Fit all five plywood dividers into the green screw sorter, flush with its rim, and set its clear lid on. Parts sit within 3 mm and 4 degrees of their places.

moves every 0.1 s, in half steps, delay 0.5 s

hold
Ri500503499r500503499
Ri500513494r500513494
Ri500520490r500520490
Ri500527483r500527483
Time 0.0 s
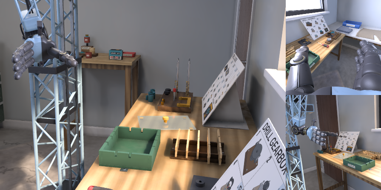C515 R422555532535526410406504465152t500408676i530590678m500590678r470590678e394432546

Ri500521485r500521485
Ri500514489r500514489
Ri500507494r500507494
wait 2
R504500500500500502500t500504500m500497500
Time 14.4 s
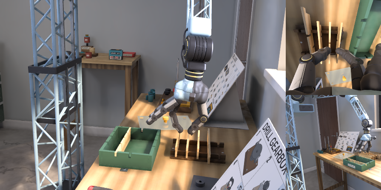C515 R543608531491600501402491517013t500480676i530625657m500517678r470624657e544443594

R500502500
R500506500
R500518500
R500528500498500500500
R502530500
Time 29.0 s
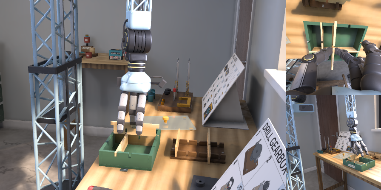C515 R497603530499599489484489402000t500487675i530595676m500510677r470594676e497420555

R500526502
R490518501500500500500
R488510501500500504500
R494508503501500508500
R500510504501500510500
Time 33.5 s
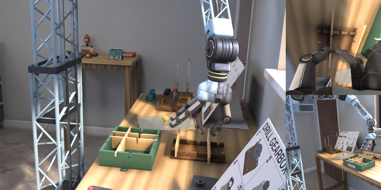C515 R561608528492600501402492516012t500481676i530622659m500517678r470623659e548450599

hold
R500502500
R500506498
R500518498
R500530498
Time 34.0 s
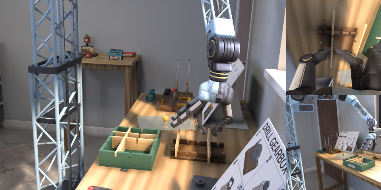C515 R562608528492600501402492517012t500481676i530622659m500517678r470624657e548451600

R500532498
R500526498
R500518500
R500510502t500501500i500503498m500498500
R500504500t500504500m500495500
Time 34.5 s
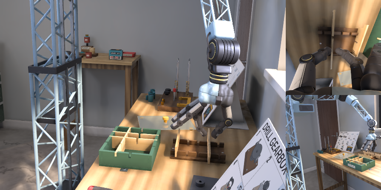C515 R562610527492600501402492517012t500481676i530622659m500517678r470624657e548453599

Rm500495500
Rt500504500m500495500
R500500500t500504500m500495500
Rt500501500m500498499
Rt500508497i500497503m500487494r500497503
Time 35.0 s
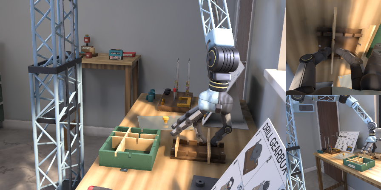C515 R562616527492600501402492517010t500482676i530623658m500516678r470624657e547459598

Rt500515493i500493506m500475487r500493506
R500494500t500521489i500493506m500468482r500493506
R500482500t500520490i500492506m500470483r500492506
R498456500t500520490i500492506m500469482r500492506
R492432499i500492506r500492506
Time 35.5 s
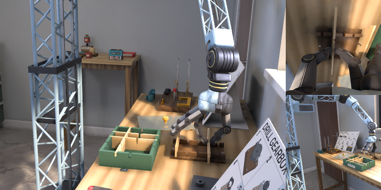C515 R562616527492600501402492517003t500485676i530625657m500511679r470624657e547459598

R458422496i500492505r500492505
R420432492i500492505r500492505
R389462489502500502500i500492505r500492505
R375490488i500492505r500492505
R370506489502500504500
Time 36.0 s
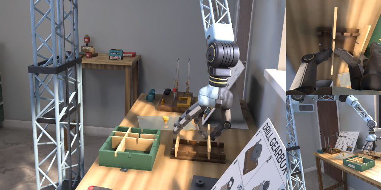C515 R562610527492600501402492517000t500487675i530613666m500510678r470613666e548455599

R371504487e459482446
R371504487502500502500
R375504488502500502500
R391504489
R414502492502500502500
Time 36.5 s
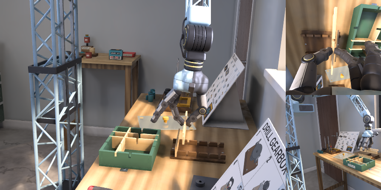C515 R537599525491600501402491517000t500487675i530601674m500510678r470601674e542436592

R444500496
R472502499500500502500
R492506499
R498512500
R500510500500500502500
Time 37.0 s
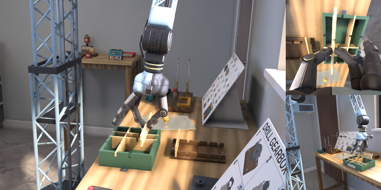C515 R505600522490599502402490517000t500487675i530599675m500510678r470599675e528430576

R500506500
hold
hold
R500500500
hold
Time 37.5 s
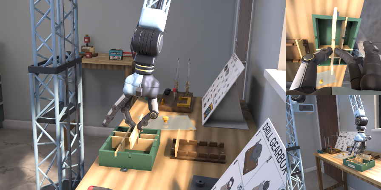C515 R499602522489599502402489516000t500487675i530599675m500510678r470599675e524431572

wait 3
R499502510494500499500
R498506518490502499500
R498514516
R499522506
R502528500
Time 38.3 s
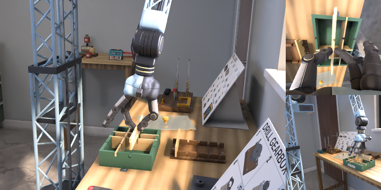C515 R499603522488599502402488516000t500487675i530599675m500510678r470599675e524432572

R502526500
R499518508
R501510512502500498500
R501508506504500498500
R500512502508500499500
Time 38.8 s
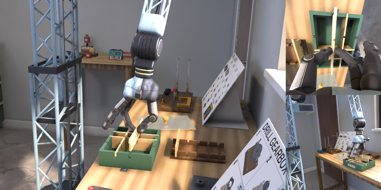C515 R499606524489599498402489518000t500487675i530599675m500510678r470599675e523432571

R500516500508500499500
R500518500
R498520502
R500522502500500502500
R500516502
